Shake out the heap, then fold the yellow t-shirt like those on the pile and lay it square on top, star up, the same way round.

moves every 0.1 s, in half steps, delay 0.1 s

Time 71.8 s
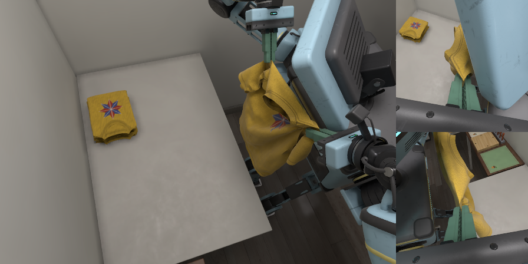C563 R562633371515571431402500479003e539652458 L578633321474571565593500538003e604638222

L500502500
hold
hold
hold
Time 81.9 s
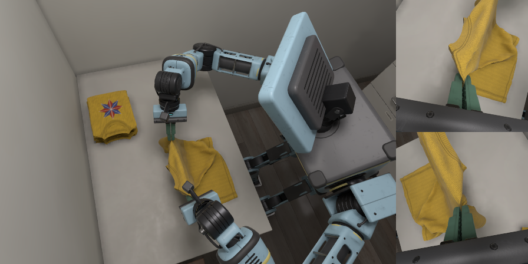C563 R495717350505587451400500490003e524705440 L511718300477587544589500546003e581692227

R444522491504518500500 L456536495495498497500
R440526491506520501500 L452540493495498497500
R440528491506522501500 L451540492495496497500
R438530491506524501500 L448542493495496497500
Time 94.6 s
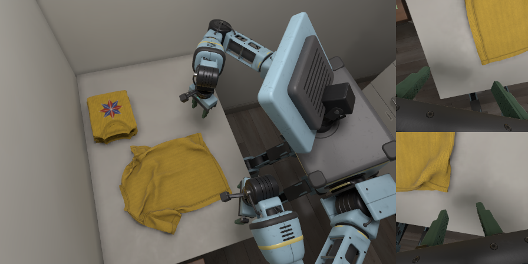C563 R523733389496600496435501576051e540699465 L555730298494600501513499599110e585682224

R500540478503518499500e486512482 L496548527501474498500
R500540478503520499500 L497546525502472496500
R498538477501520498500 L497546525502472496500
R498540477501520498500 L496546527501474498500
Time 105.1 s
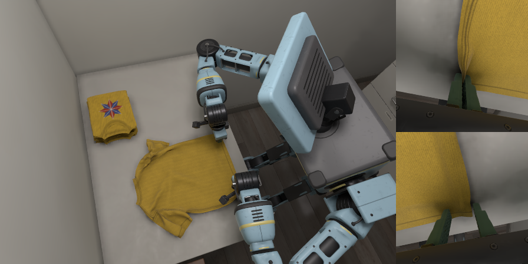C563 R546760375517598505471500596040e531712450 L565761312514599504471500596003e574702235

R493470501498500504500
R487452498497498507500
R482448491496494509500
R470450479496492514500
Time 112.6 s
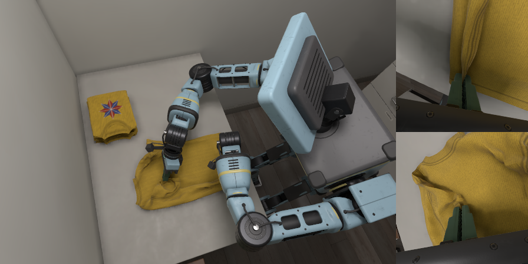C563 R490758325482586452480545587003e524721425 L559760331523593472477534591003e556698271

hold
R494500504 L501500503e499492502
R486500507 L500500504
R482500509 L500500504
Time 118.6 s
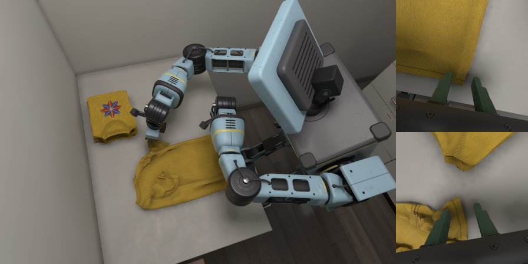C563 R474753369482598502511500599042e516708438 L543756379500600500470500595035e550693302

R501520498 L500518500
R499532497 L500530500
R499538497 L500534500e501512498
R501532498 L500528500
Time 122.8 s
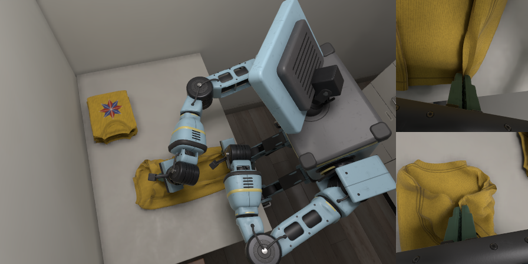C563 R486752324458589519466465587003e520702391 L551758357495591541470459586003e564705258

R500512500 L500506500
hold
hold
hold
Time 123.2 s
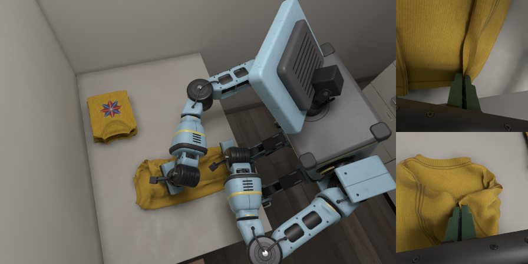C563 R486756324457588519465464587003e520704391 L551760357495590543470458585003e565707257

hold
R502496496496498498500
R503492495491498496500
R504490491487496494500
R507494486485494490500e492496516
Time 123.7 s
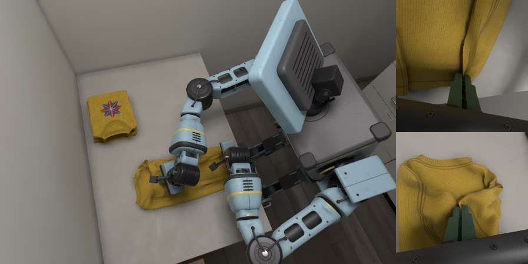C563 R487755323458590515464468587003e520704392 L551760357495590543470458585003e565707257

R508500477485492490500
R510502474486490493500
R512506475489492495500
R509508480493494497500
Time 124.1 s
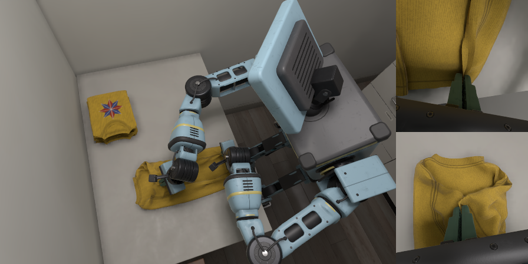C563 R489754319463593503457480588003e519704395 L551760357495590543470458585003e565707257

R504506486
hold
hold
hold
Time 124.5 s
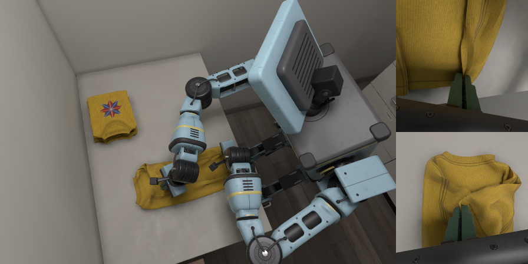C563 R490755316465594499454484587003e519705394 L551760357495590543470458585003e565707257

hold
R500500500500500500533 L500500500500500500532
hold
hold
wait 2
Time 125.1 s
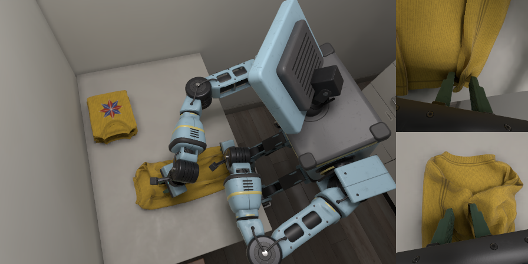C563 R490755316465594499454484587036e519705394 L551760357495590543470458585034e565707257

hold
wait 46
R501488498 L502490496
R505468494 L504474486e504474486
R508454488 L507462481e508466479
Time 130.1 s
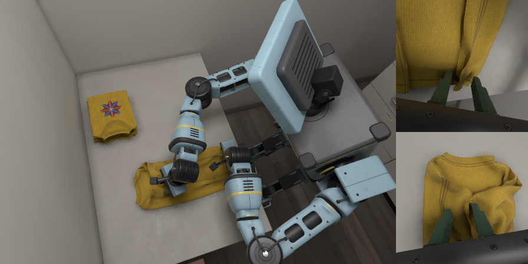C563 R490753316465594499454484587036e519705394 L551758356495590543470458585035e565707256

R508450488 L507458481e509472482
R504462491 L504468486
R502482496 L501486494
hold
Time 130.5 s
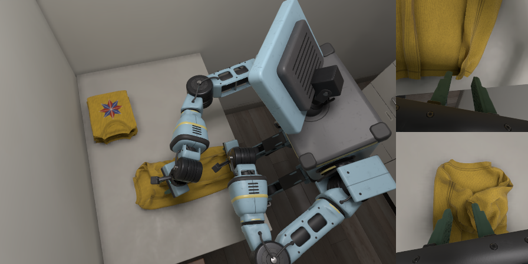C563 R491744314465594499454483587036e519700391 L552751353495590543470458585035e567700253

L500500500
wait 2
R504494515499494497507 L502496496497508501507
R509484533498486495500 L502490490494516504500
R512478550495482491500 L504486486492522503500
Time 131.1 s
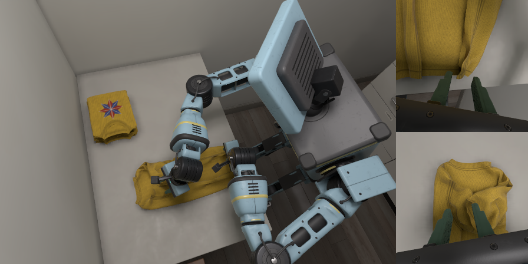C563 R492744315465594498452484586036e519699393 L552750352496591542472458586035e567700252

R515474556496478489500 L508484484489526504500
R520474560496474489500e483492578 L508484479488528503500
R525476559494474488500 L508482479488530503500
R529480556494474488500 L508484479489532504500
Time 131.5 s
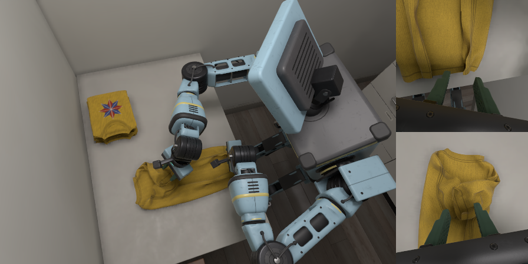C563 R495738327472596490438490578043e514699409 L554747348500593536490465593042e566695252

R533484551495474487500 L510486478489532504500
R538490547496472489500 L510488478487532505500
R544496543499472493500 L510492478487532505500
R547500540501472494500 L508496479489530504500
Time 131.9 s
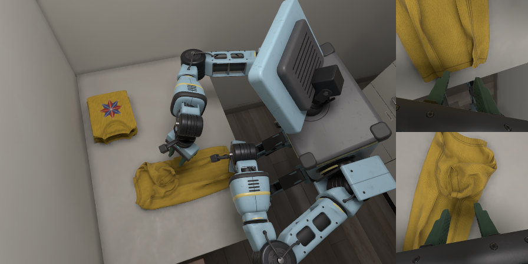C563 R502734338483597482423498563043e514700424 L556744344505596527515473595042e566691253

R548502538503472495500 L508498479491530505500
R548504538504472497500 L509498480494532508500
R550502539503472499500e504498537 L509500480498532510500e511490490
R551502537503470499500 L509500480500532509500
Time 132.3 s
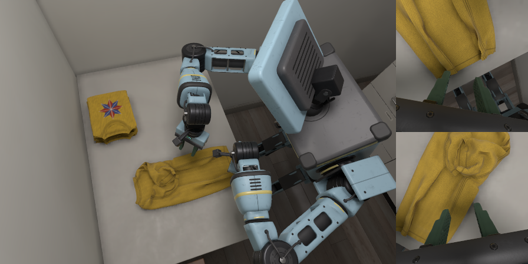C563 R513735348489597480411500545043e514701434 L558743339505598519539480590042e567689252

R551504537504470497500 L509500482498532508500
R551506537504472497500 L509500482498532510500
R548506538504472497500 L509500482499532511500
R547506536503470499500 L509500480500532509500
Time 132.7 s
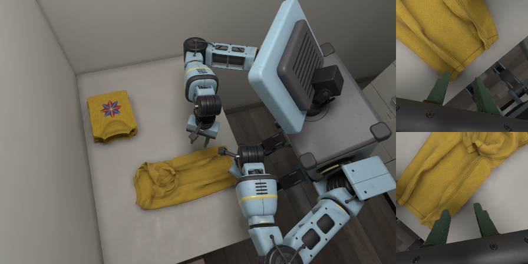C563 R524735356494598480403499524043e516702442 L559743335503598517561485578042e569688249

R549506532503470499500 L509500480498532508500
R549506528501472498500 L511500481498532510500
R550508521501472498500 L511500481498532510500
R553512514503472499500 L511500481498532508500
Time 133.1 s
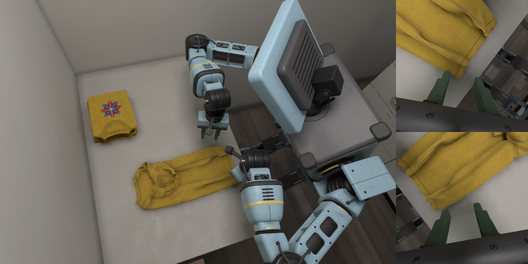C563 R535737364499598481400499502043e518703448 L562743331499599517579490560042e573689245

R557514505503472499500 L510500483500532509500e518492484
R554514499503474499500 L510500483500528509500e519496483
R547514498503476499500e494502480 L510500485498524508500e516500485
R537510497501482498500 L506502487497518505500
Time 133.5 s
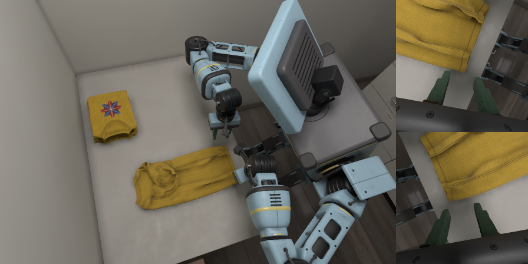C563 R547740366503598482402500481043e517705445 L564743327496599517592497540042e577688241

R526506497500488500500 L503502493498514504500
R514504498500494500500 L504500497
L501498498500502500500
R500500500
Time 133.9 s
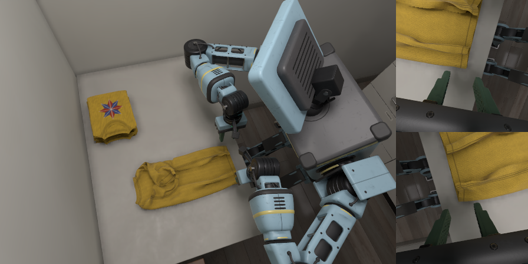C563 R553742365505599484404500471043e517706442 L565743325495599516596500530042e579688239

hold
R500502500 L499502502
R503512495 L501512507
R506522487 L500522513
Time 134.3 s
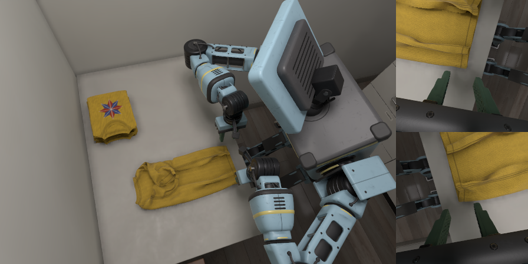C563 R553742365505598483404500471043e517706442 L565743325495599516596500529042e579688239

R508532484 L498534519
R508542484 L499542521
R505546489 L499546515
R504548495 L498546508
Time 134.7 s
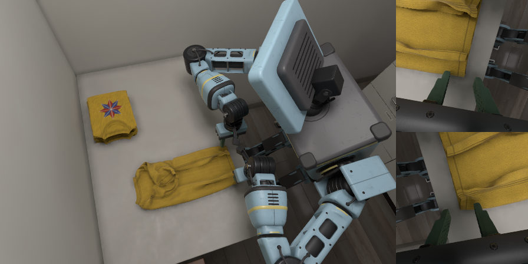C563 R554750362505598483404500471043e517710439 L565751329495599516596500529042e575693243

R504548497 L499548502
R500546500 L500548500e502526501
R499538502 L500538500e501520503
R501524503 L500524500e501514503
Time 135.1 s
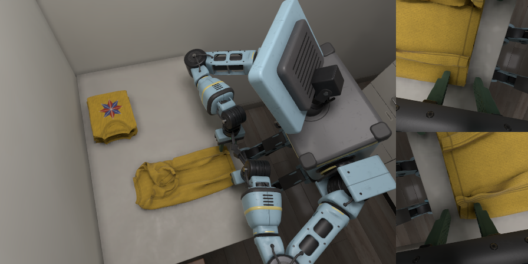C563 R555760361505598483404500471043e519717440 L565762329495599516596500529042e574700244

R500512500 Le502504496
R500504500 L501504498
hold
hold
hold
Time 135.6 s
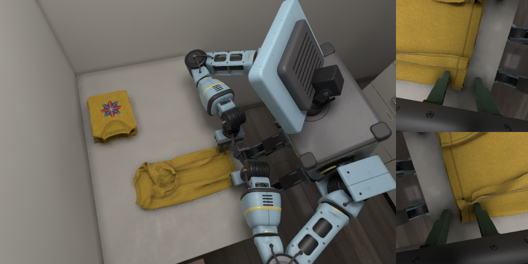C563 R555762361505598483404500471042e520719441 L565763330494598516596501529042e574701244

R486504498503498499460 L486504496501500498460
R472504493503498499460 L473504492501500498460
R477504493501500498461 L479504492501500498467
hold
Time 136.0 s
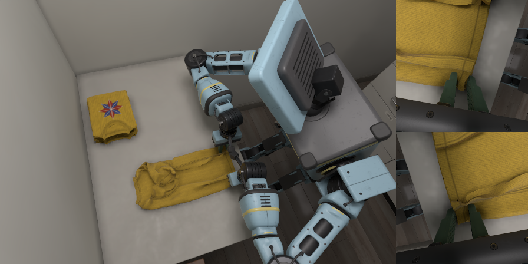C563 R551762360505599484405500470017e519718441 L561763329494598517596500529012e575701243

hold
hold
hold
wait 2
R500490500 L496490498
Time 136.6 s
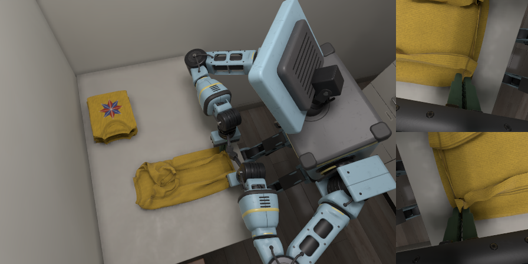C563 R551762360505598483404500470004e519718441 L561763329495598517596500529003e575701243

R496474498 L495474497
R491458496 L492458498
R486448496 L488448497
R483444494498500499500 L483444494
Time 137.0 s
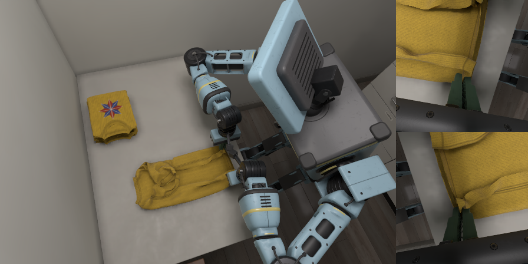C563 R549755359505598484404500470004e518715440 L560757328495598517596500529003e575698243

R477442493e490460498 L477444493502500501500
R470444493498502499500e491460500 L473444492
R467446491496502498500 L469446490502500501500
R465448490 L465448490504500502500
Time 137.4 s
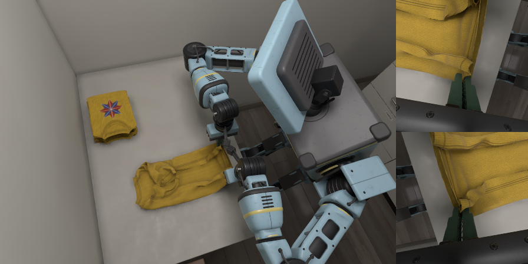C563 R544743358506598482404500471004e516707440 L554744326494598518596500529003e576691241

R461452488497500501500 L463452489504500502500e506474496
R459458489497500501500 L459458487e504478497
R457462488496500498500 L457460488502500501500e503480499
R451464488 L452464488504500502500
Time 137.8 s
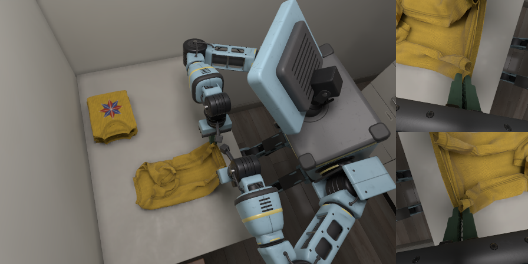C563 R535732356506598480404500471004e515702439 L546734324494598520596500529003e577685241

R451472488498500499500 L451470486504500500500
R452476488497500501500 L453474487
R457478488497500501500 L457478488502500501500
R466484493498500499500 L465484490
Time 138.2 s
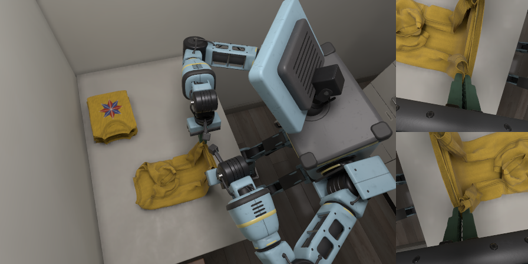C563 R525726353507597478404500471004e515698439 L535727321494597522596499529003e577683241

R475490492498500499500 L475490492
R486496496
L496498498
R500500500
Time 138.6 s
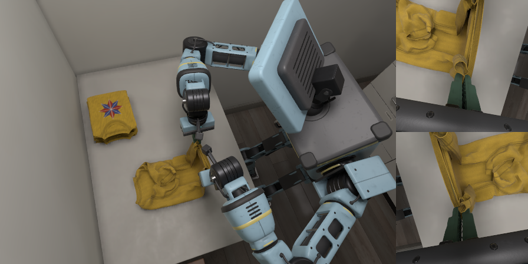C563 R520724351507597477404500471004e515697438 L531725320493597523596500529003e576683243

R500500500 L500500500502500501500
hold
hold
R484500497 L485500495
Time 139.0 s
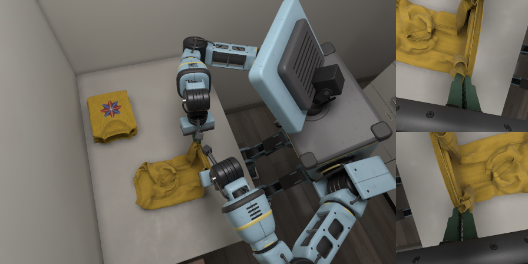C563 R520724351507597477404500471004e515697438 L531725320493597523596500529003e576683242

R469500492 L469500492
R455502487 L455500487
R447502486 L446500483e488500512
R442500486497500501500 L442500483502500501500e487498514
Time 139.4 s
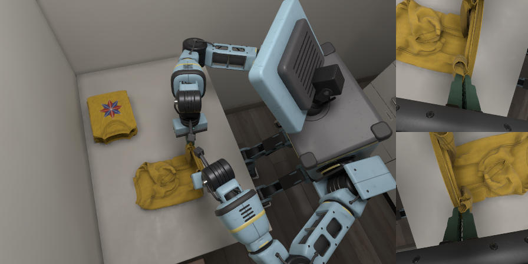C563 R513724349508597477404501471004e514697436 L523725318493597524596500529003e574683244

R441500485 L442500483e486498515
R439500484 L440498482
R441504485 L442504483502500501500
R442510486498500499500 L442510483
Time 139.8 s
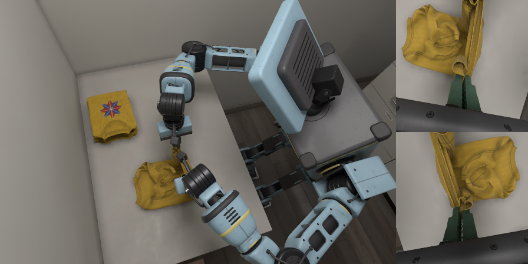C563 R500724345508597476404500470004e514697431 L510725314493597525596500529003e571683248

R442518486 L442518483
R444528487 L443528484
R446536488 L446534483501498503500
R449540487e502508477 L448538484
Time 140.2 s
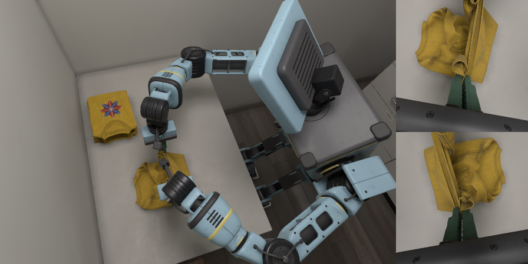C563 R487729342509596475405501470004e513697425 L497730310493596525596499529003e566686254

R452542488e502506477 L451542486502500501500
R456542490499500502500 L455542487
R460544490 L459544487
R464548492 L463548489
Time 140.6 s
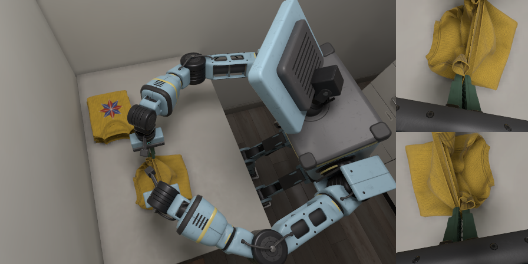C563 R477738339509596474405500470004e514699419 L486740307492596527596499529003e561691260

R466550493 L466552488e483520532
R472550493 L471550491e486516529
R478546494 L477544493
R486536498 L483536494
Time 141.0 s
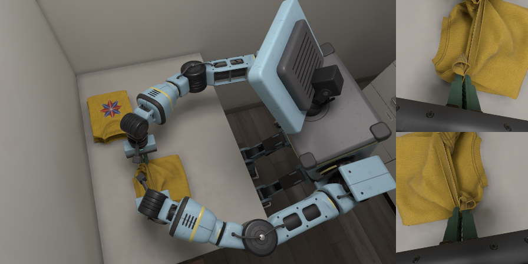C563 R470749337509596474404500470004e515703412 L479751305492596527596500529003e558696267

R489528499 L488528497
R494514499 L495514497
hold
hold
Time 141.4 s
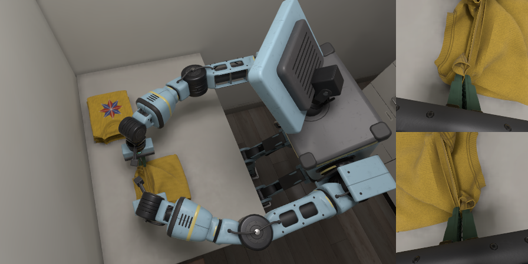C563 R468754337508596474404500471004e515705409 L477755305492596526596500529003e556699271

L500500500
hold
L500502500
R496506500 L496506498
R492512498502500501500 L492512494498500499500
R492514498 L490514493
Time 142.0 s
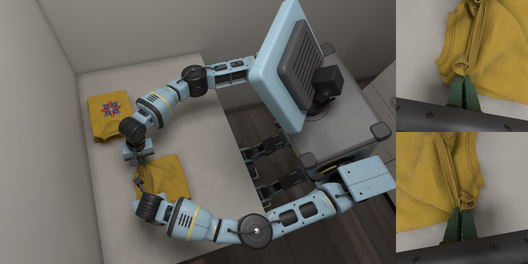C563 R467755336508596474404500471004e515705408 L477756304492596526596500529003e556699271

R492512498504500502500 L491514496498500499500
R496508500 L495508497
L499502497497500501500
hold
